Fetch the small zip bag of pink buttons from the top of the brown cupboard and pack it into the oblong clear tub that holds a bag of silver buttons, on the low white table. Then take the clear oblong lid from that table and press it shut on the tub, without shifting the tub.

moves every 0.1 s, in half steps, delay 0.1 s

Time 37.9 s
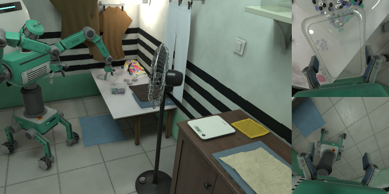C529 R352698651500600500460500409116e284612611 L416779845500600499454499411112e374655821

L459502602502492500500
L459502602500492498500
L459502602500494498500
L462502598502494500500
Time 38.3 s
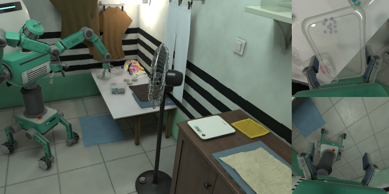C529 R352698651500600500460500409116e284612611 L407780867500600499460500409112e366660834

L465502586
L470502571502496500500
L474502564
L476504560
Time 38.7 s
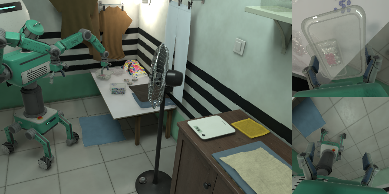C529 R352698651500600500460500409116e284612611 L401782885500600500462500407112e361667841

L475504558
L476504554
L482502543
L487500530
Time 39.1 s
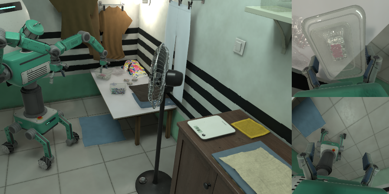C529 R352698651500600500460500409116e284612611 L396784897500600500463500407112e357674846

L493496515
hold
L498494498
hold
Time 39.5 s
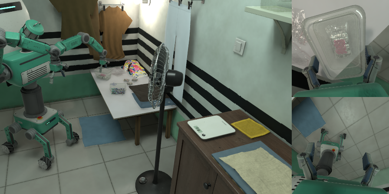C529 R352698651500600500460500409116e284612611 L395784900500600500462500407112e356675847

hold
hold
L495504497501498496500
L491512494501498494500
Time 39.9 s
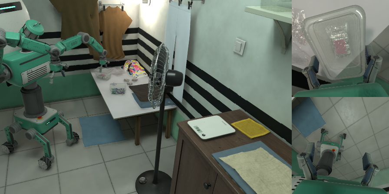C529 R352698651500600500460500409116e284612611 L395785900501600501463501407112e356675847

L489518494503500495500
L493518496503500495500
L495516497
L496512499
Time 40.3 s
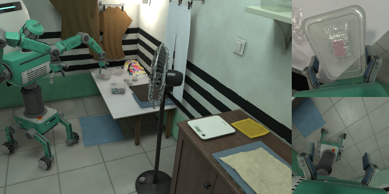C529 R352698651500600500460500409116e284612611 L394789899504600502463504407112e355676848

L498506502
L498502502
L500498502
L501496504
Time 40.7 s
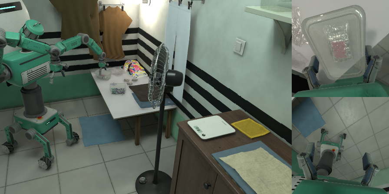C529 R352698651500600500460500409116e284612611 L394791900504600502463504407112e355678849

hold
L500496500
L502494498
L505494497
